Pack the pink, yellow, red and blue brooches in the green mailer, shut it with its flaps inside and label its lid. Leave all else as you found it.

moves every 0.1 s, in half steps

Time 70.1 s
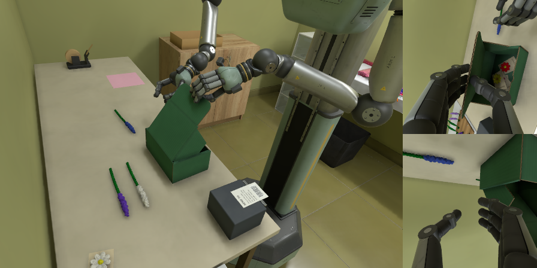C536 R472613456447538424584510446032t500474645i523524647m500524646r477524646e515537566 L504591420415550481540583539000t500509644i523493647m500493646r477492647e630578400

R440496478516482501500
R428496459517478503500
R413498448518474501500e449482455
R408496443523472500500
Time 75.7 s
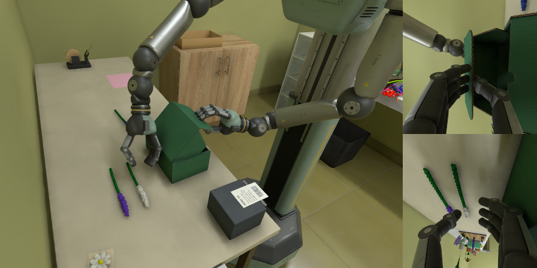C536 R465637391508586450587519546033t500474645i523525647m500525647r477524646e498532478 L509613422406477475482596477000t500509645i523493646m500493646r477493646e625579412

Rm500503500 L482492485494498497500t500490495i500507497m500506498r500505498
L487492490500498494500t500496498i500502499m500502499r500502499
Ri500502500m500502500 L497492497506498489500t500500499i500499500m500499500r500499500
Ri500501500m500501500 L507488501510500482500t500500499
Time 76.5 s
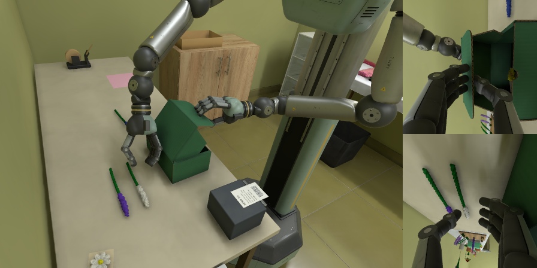C536 R466637391508586450587519546034t500474645i523526647m500526646r477524646e498532479 L509607421404507473510599493005t500512645i523489647m500490646r477490646e633578400

Rm500499500 L509474506522502472500t500510500i500488500m500487500r500487500
Ri500498500 L514482508518506481500t500511500i500484499m500485500r500485500
Rm500499500 L520486511515508490500t500512500i500483499m500488500r500488500
L527482515520512494500t500512500i500483499m500490501r500490501
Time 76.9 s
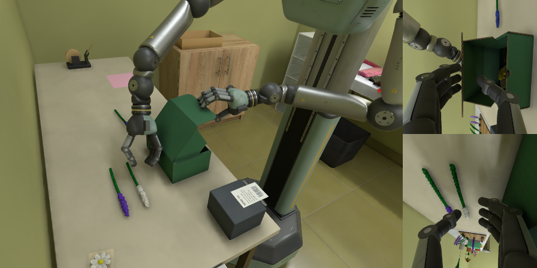C536 R466637391508586450587519546033t500474645i523524647m500525647r477524646e497532479 L512604424405524480523597506032t500524645i523472646m500475646r477475646e638577394

Rm500499500 L533474518524514493500t500512500i500490500m500490500r500490500
L531466517525514489500t500513500i500493501m500489501r500489501
L523456511524512487500t500513500i500494501m500488500r500488500
L511446506520510486500t500510500i500494501
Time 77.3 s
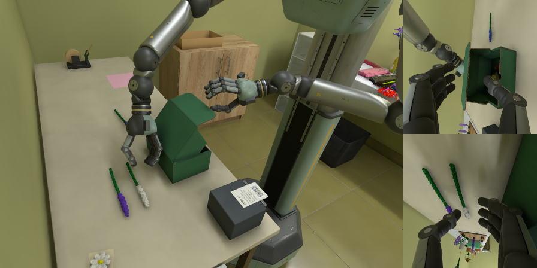C536 R466637391508586450587519546032t500474645i523524647m500524647r477524646e497532479 L518596427406535495533592521058t500538645i523462647m500462647r477463647e644573385

L499438499517506483500i500496500e486492466
L484434490517504480500
L473434485515502479500
L473446485513500479500
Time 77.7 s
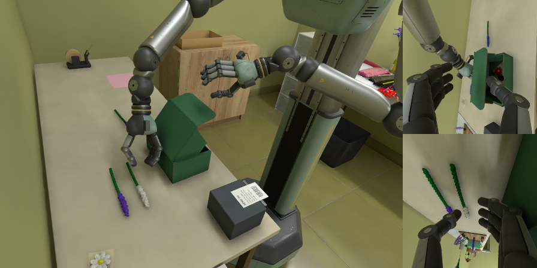C536 R466637391508586450587519546032t500474645i523524647m500524647r477524646e498532479 L514582424413549501547583531065t500542645i523459647m500459647r477460646e638572379

L479464487508500483500
L490482493
L499494499501500499500
L503498503
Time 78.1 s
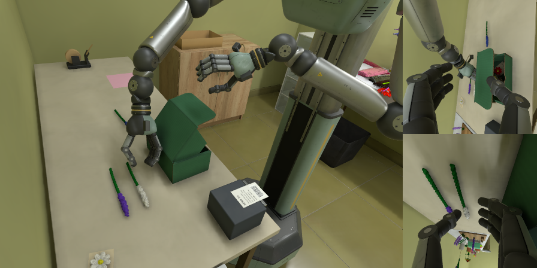C536 R466637391508586450587519546032t500474645i523524647m500524647r477524646e497532479 L511579423416554503552579534065t500542645i523459647m500459647r477459646e633572377

hold
hold
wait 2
L501500504
hold
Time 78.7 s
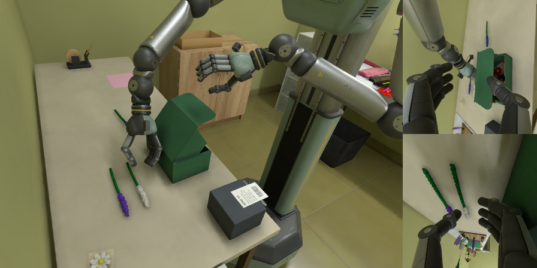C536 R466637391508586450587519546032t500474645i523524647m500524647r477524646e497532479 L511580423416554503552579534065t500542645i523459647m500459647r477459646e633572377

hold
L503498503
hold
L491502497501500499500
R506498503 L472508489504500493500
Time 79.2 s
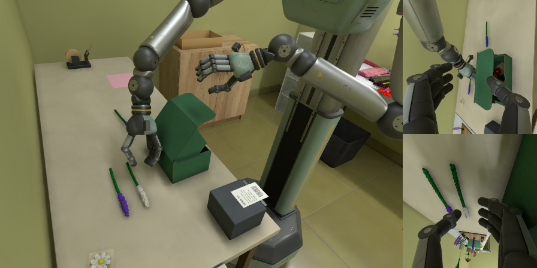C536 R466637391508586450587519546032t500474645i523524647m500524647r477524646e497532479 L510580423416554503552578534065t500542645i523459647m500459647r477459646e632572377

L459518482504500487500
L457528480504498484500
L470542487504496484500
L492554500503494483500
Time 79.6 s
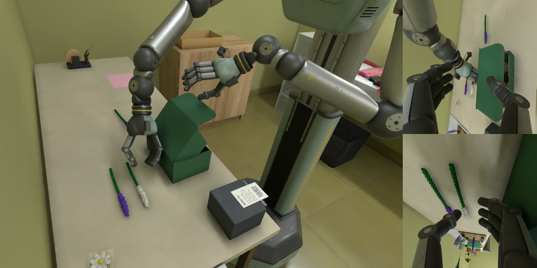C536 R466637391508586450587519546032t500474645i523524647m500524647r477524646e497532479 L502585418421562503558572537065t500542645i523459647m500459647r477459646e626573380

L507558507501494484500
R503496503 L514556511500494486500
L509556508498492487500t500501500
L500554503497492486500
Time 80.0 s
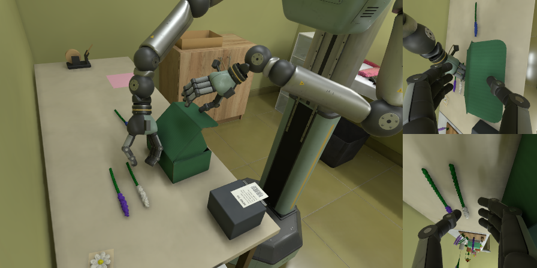C536 R466637391507586450587519546032t500474645i523524647m500524647r477524646e497532480 L503598419429570500564565541065t500542645i523459647m500459647r477459646e624574382

L490548496500494486500t500497500i500503500m500503500r500503500
L483542492501496487500t500496500i500502500m500502500r500502500
L480536489501496487500t500490499i500505500m500505500r500505500
L480528489501498490500t500484497i500507499m500507499r500507499
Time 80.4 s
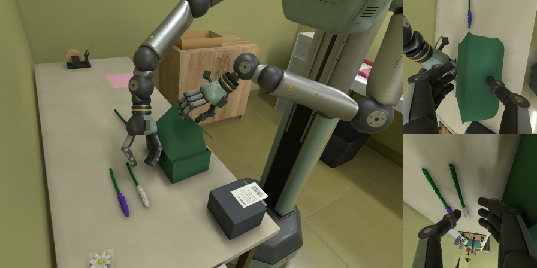C536 R466637391508586450587519546031t500474645i523523647m500523646r477524646e497532479 L500609418438578497570556544061t500540645i523461647m500461647r477462647e621576389

L483524489503500494500t500486498i500507499m500507499r500507499
Ri500501500 L483522489504500496500t500484497i500508499m500508499r500508499
Rm500502500 L489520492t500490499r500506500
L494520497497500503500t500504502i500500501m500500501r500500501e494496480
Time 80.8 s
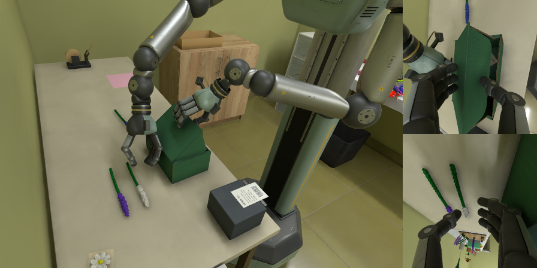C536 R466637391508586450587519546031t500474645i523523647m500523646r477524646e497532479 L497615416442581500572552546039t500527643i523470646m500470646r477470646e619577396

L504520501496500507500t500512503i500495501m500495501r500495501e500494466
Ri500502500 L511520506t500514503r500494501e507494473
L516514510501500499500t500511501r500495500e506500500
Rm500502500 L514508508507500490500t500507500r500497500
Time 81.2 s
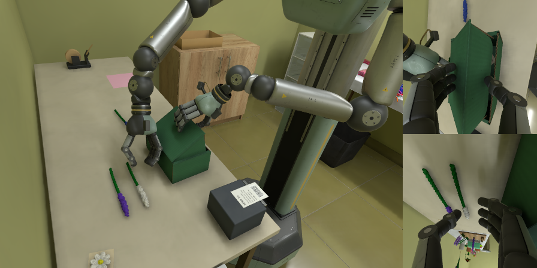C536 R466637391508586450587519546032t500474645i523524647m500524646r477524646e497532479 L499619417440580499571554545055t500539646i523466647m500466647r477464647e620577391

L516508510513500482500t500507500i500497500m500497500r500496500
L518514513515500476500t500503500
L521524513514500474500t500500499i500496500m500496500r500498500
Ri500499500 L520530511511500480500t500498499
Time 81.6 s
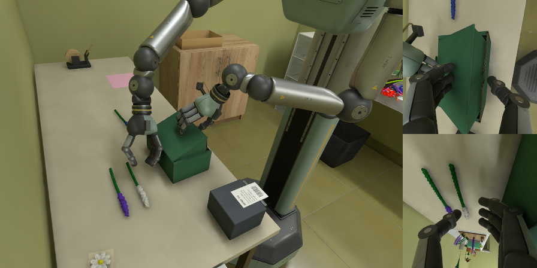C536 R466637391508586450587519546033t500474645i523525647m500525646r477524646e497532479 L502622419454588507578537550063t500543645i523463647m500462647r477456647e618579408

L517530508507500487500m500498500r500503500
Rm500499500 L513528507506500491500r500506500
L509518503t500499500r500508500
L506510503r500509500
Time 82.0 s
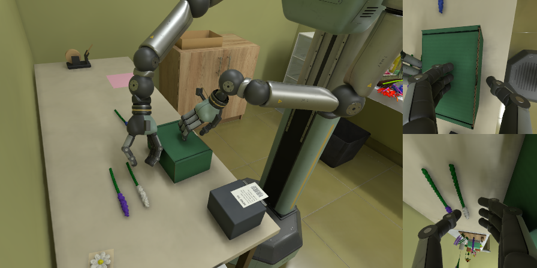C536 R466637391508586450587519546033t500474645i523524647m500525646r477524646e497532480 L505628420460591511580530551063t500541645i523461647m500461647r477455646e618579413

Lr500509500
L501500501r500509500
Lr500510500
R499488499t500503500i500496500m500497500r500497500 L501490501t500497500i500503500m500504500r500505500
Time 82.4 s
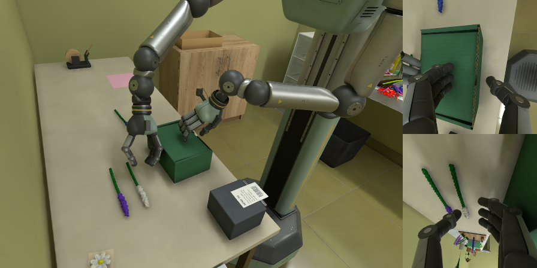C536 R466637391508586450587519546032t500474645i523524647m500524646r477524646e497532480 L505628421460591511580530551062t500541645i523461647m500461647r477459647e618579412

R490468493499498501500t500505500i500495500m500495500r500496500 L503470500t500493500i500507500m500507500r500507500
R484456493499492504500 L504454496t500490500i500510500m500510500r500506500
R487456502497486506500t500502500i500499500m500499500r500500501 L511454491497500503500t500488500i500512500m500511500r500508500
R494462511497480509500t500507498i500496499m500497499r500497499 L525464483493500507500t500488500i500512500m500512500r500510500
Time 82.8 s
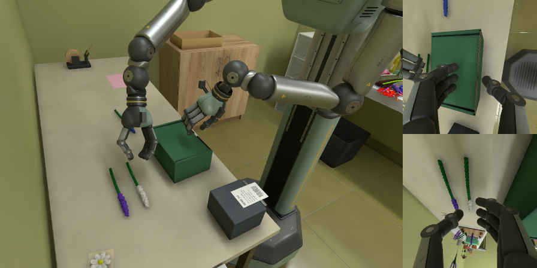C536 R462629390508586449583522552024t500478645i523520647m500520646r477521647e494528481 L507619419458590510580531551042t500531645i523472647m500471647r477467647e618579416

R500464517497472511500t500501500i500499500m500499500r500498500 L541472470489500511500t500489500i500507500m500510500r500511500
R507468521497468514500t500504499i500498500m500498500 L558482456486500514500t500495500i500505500m500505500r500511500
R511472523494468514500t500498501i500501501m500500501e478470528 L572494447483502520500t500495500i500504500m500504500r500505500
R511476525494468514500i500501500e480472526 L579502443482502521500t500499500i500501500m500501500e612470378
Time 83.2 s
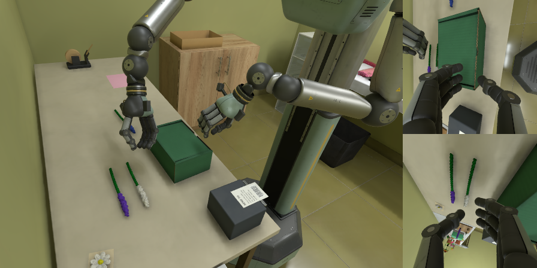C536 R464622395512585449565532569020t500481644i523518647m500519647r477519646e489521488 L519616409447585499576547546027t500523645i523479647m500479647r477478647e635578401

R510480527496466516500 L583508439480502523500t500496499i500502499m500503499r500501499e611452376
R513482527497466514500 L583514441480502523500t500499500i500501500m500501500r500501500e601440392
R513480530496468513500 L583518439478500523500t500498500m500502500r500502500
R514482531494468514500 L584518437478500523500t500494498i500503499m500503499r500504499
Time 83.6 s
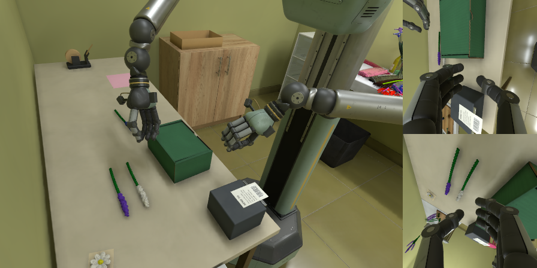C536 R466619400515585450545539580022t500480645i523519646m500519647r477519646e485516494 L535619397435576490568563537024t500522645i523480646m500480646r477478646e658566377

R512484531494466514500 L584518437478500523500t500489496i500506498m500506498r500506498
R514484531494466514500 L582520437478500523500t500501500i500500501m500499500r500501500
R514484528494466514500 L582522437479500524500t500504502i500498501
R513486530497466514500 L579522440480500523500
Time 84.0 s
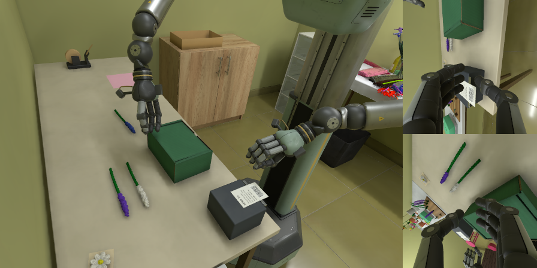C536 R469615407518585451515547587022t500479645i523519646m500519647r477519646e483511500 L555623380422559478554581524020t500519644i523481647m500481646r477481646e675552371

R513486530497466514500 L570520446480500520500
R514486531494468514500 L558514456483500517500
R514486531494466514500 L539508471489500511500t500501500
R514486531496466516500 L521504487494500506500
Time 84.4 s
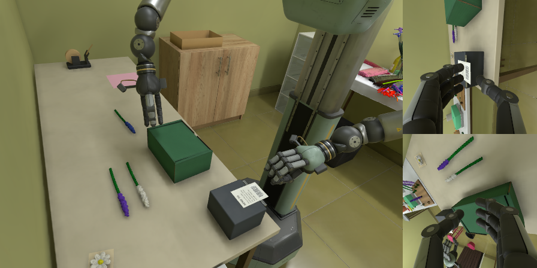C536 R472613413521586453490550586022t500479645i523519646m500519647r477519646e481505505 L565626372416548474546588515023t500521645i523480647m500480646r477481646e681545369

R514486531497466514500 L508502497
R513488530496470513500
R511490525496474510500
R510492518497480509500
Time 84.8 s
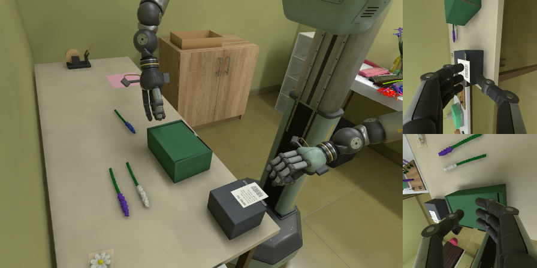C536 R475610419523586455464550579022t500479645i523519646m500519647r477519646e480500508 L566626371416547473545588514023t500522645i523480647m500480646r477481646e681545369

R507494513499488504500
R503496506500494503500
R503498503
hold
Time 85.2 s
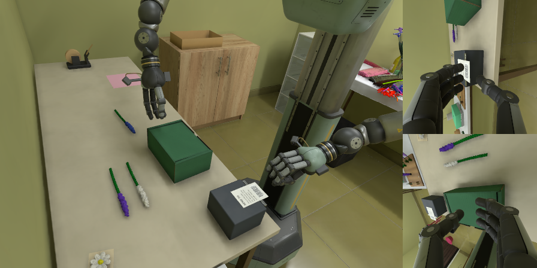C536 R475610420523587456460550577022t500479645i523519646m500519647r477519646e480499509 L566626371416547473545588514023t500522645i523480647m500480646r477481646e681545370

hold
R500498503 L486508494
L472518486
L465518482
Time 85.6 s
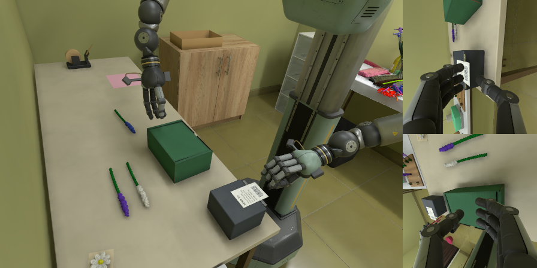C536 R475610420523587456460550577022t500479645i523519646m500519647r477519646e480499509 L563628370416547473545588514023t500522645i523480647m500480646r477481646e679547370

L466514480t500498500i500502500m500501500r500501500
L469508483t500495500i500505500m500504500r500504500
L476502487e480512492
L489500494t500495500i500505500m500504500r500504500e487506493
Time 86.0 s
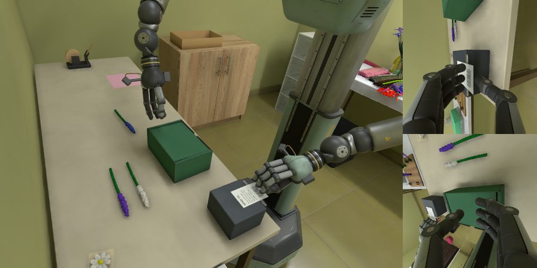C536 R475610420523587456460550577022t500479645i523519646m500519647r477519646e480499509 L556631365416547473545588514017t500518645i523484647m500483646r477484646e675551370

Lt500495500i500505500m500504500r500504500e494502497
Lt500495500i500505500m500504500r500504500
L501498501t500495500i500505500m500504500r500504500
Lt500495500i500505500m500504500r500504500
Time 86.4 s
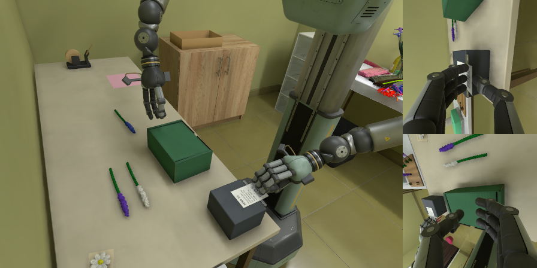C536 R475610420523587456460550577022t500479645i523519646m500519647r477519646e480499509 L556631365416547473545588514007t500513645i523490647m500488646r477488646e674551369

Lt500495500i500505500m500504500r500504500
Lt500495500i500505500m500504500r500504500
Lt500495500i500505500m500504500r500504500
Li500501499m500505500r500504500
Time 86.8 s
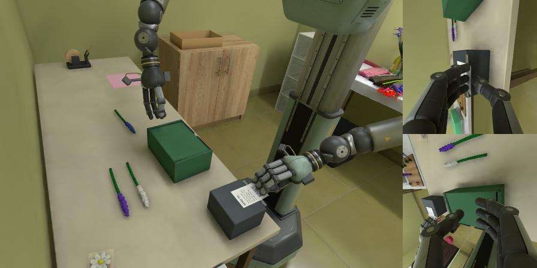C536 R475610420523587456460550577022t500479645i523519646m500519647r477519646e480499509 L556631365416547473545588515000t500510646i523492648m500492647r477492647e675551369

Lt500498499i500503499m500500499r500499500
Lt500495497i500505498m500501499r500501499
Lt500493497i500506498m500502499r500502499
Lt500494497
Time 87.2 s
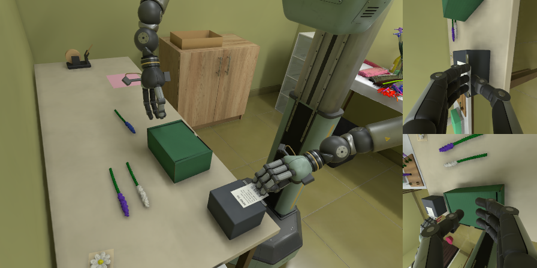C536 R475610420523587456460550577022t500479645i523519646m500519647r477519646e480499509 L556631365416547473545588515000t500509645i523492647m500492646r477493646e675551369

hold
L510494507
L528488517
L554478531i500503499m500503499
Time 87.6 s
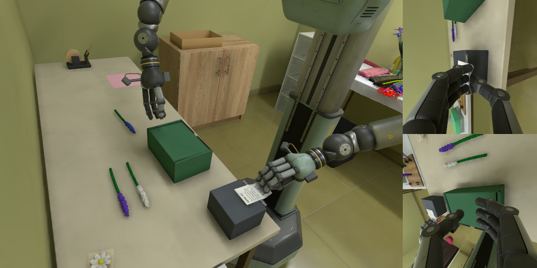C536 R475610420523587456460550577022t500479645i523519646m500519647r477519646e480499509 L559629368416547473545588515000t500506644i523496646m500492647r477494646e676549369

L568462539i500502499
L574458542t500497499m500504498
L564460538499498501500
L545466531
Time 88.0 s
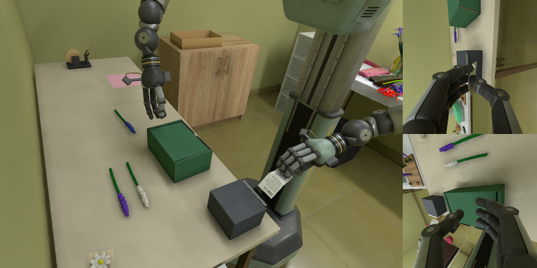C536 R475610420523587456460550577022t500479645i523519646m500519647r477519646e480499509 L574620376416547473545588515000t500506644i523497645m500492646r477494646e685540369

L524474527
L500476528500500500500
L478474534
L455470540501498499500e489534523
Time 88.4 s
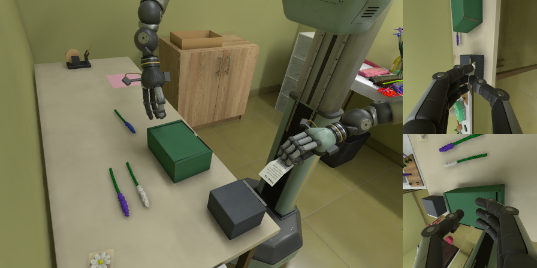C536 R475610420523587456460550577022t500479645i523519646m500519647r477519646e480499509 L572615383416548473545588515000t500506644i523497645m500492646r477494646e687539371

L432468546e478554537
L417470547500498497500e468568550
L411472544
L408474544501498499500
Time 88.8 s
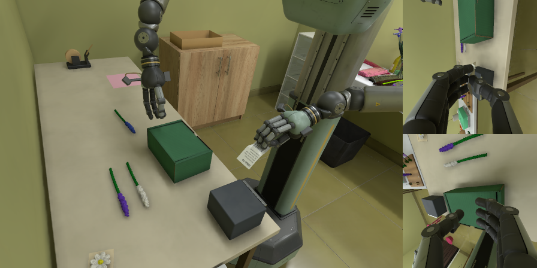C536 R475610420523587456460550577022t500479645i523519646m500519647r477519646e480499509 L554609392418549471546587516000t500506644i523497645m500492646r477494646e681553381

L410478543501498499500
L407478540
L407480540500500497500
L407482540500498497500
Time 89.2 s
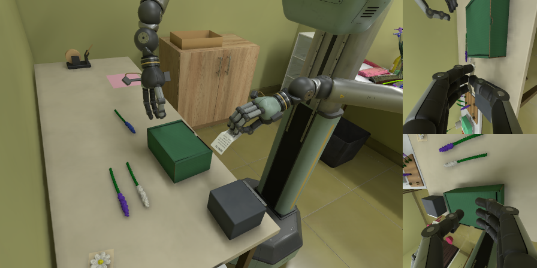C536 R475610420523587456460550577022t500479645i523519646m500519647r477519646e480499509 L533605401419550470548586517000t500506644i523497645m500492646r477494646e666568397

L406484539501498499500
L407486537501498499500e400538553
L407490537501498499500t500498500m500505498e396530549
L410496537501498499500
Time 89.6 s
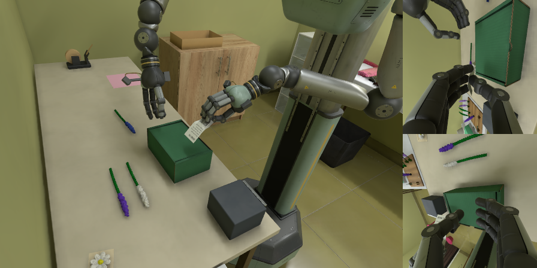C536 R475610420523587456460550577022t500479645i523519646m500519647r477519646e480499509 L511603410420552469548586519000t500506644i523497645m500492646r477494646e644577410

L415502535
L429510529501500499500
L451520522
L473524510501500499500
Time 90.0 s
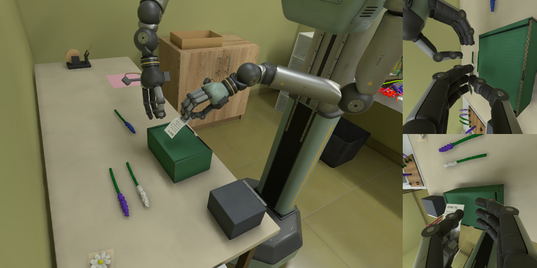C536 R475610421523587456460550577022t500479645i523519646m500519647r477519646e480499509 L497606416421553469549585519000t500506645i523497645m500492646r477494646e628579418

L492524503i500501500m500506498r500501500
L500526503500500500500
L506536503501500499500
L510542504501500496500
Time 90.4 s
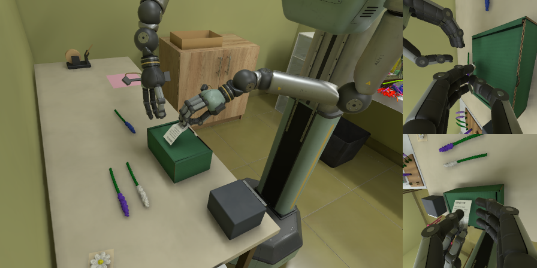C536 R475610420523587456460550577022t500479645i523519646m500519647r477519646e480499509 L497614416422554469550584520000t500506645i523498645m500492647r477495646e626579419

R503498500 L511542506501500496500
L513538507501500496500
L514532508501500496500
L513522507503500497500
